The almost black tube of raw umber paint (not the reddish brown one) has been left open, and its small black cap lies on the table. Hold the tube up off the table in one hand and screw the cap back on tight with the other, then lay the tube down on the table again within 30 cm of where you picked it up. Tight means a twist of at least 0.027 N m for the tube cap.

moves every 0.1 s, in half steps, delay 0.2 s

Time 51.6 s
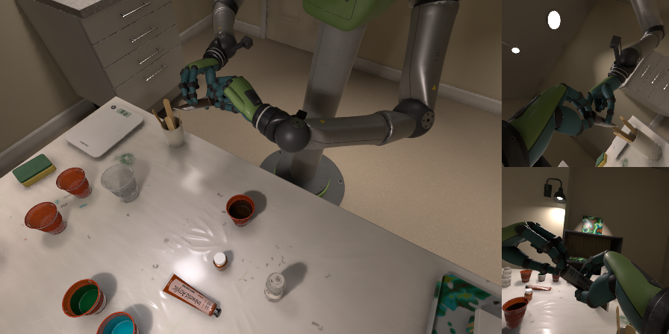C553 R467616390496556417438434458029t516523625i524567625m507568625r490543556l478542551e479617525 L481608383423551538511570430009t515466625i523441625m507442625r490458556l478458551e597614370

Rt500515496 L502500502422554538500
L500500502422552536500
L502500500422552538500e460456476
L502500498426550536500
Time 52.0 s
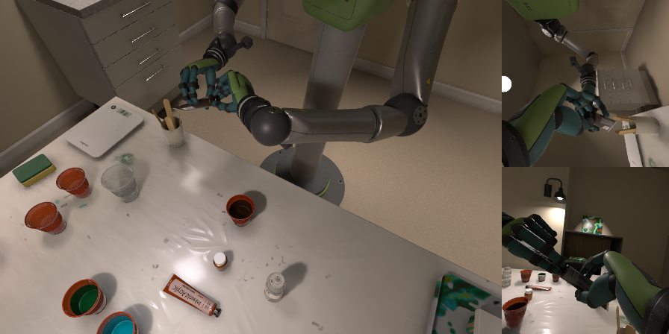C553 R467616390496556417438434458029t515523625i524567625m507568625r490543556l478542551e479617525 L481608383423551539469523408009t515466625i523441625m507442625r490458556l478458551e588606364

L502500500434546532500
L502498500444538526500
L502498500458528520500
L502500498472518514500
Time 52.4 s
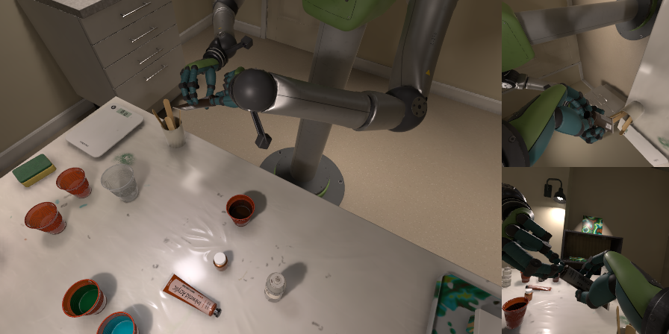C553 R467616390496556417438434458029t515523624i524567625m507568625r490543556l478542551e479617525 L481608383423551539440465428009t516466625i523441625m507442625r490458556l478458551e581597360

L500500498484510506500
hold
Lt498489496i500505499r500499500
L502498500502498500500
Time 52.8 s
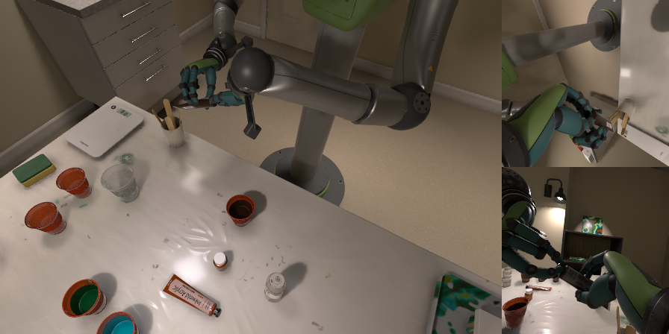C553 R467616390496556417438434458029t515523624i524567625m507568625r490543556l478542551e479617525 L481608383424551539436447444009t516466625i523441625m507443625r490458556l478458551e580594358

L502498500500500502500
L502500500488508506500
L502500498476516512500
L502500498470518516500
